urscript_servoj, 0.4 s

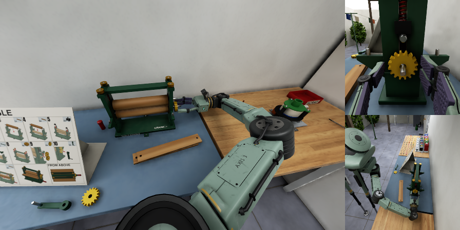R joints 68 99 -118 69 18 95 -112, 721 -140 114, 0 100 0, 100 0 0, 64. Torso joints 600. Base. Camera 238 -15 515, 72 -13 -68, -18 -98 0
servoj([1.1892, 1.7345, -2.0663, 1.2066, 0.3142, 1.6580, -1.9612])
rq_move(120)
set_torso([0.600])
set_base([0.000, 0.000, 0.0000])

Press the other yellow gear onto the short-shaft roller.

servoj([1.2668, 1.8249, -2.0340, 1.2526, 0.3571, 1.7074, -1.9126])
set_base([0.000, 0.000, -0.0004])
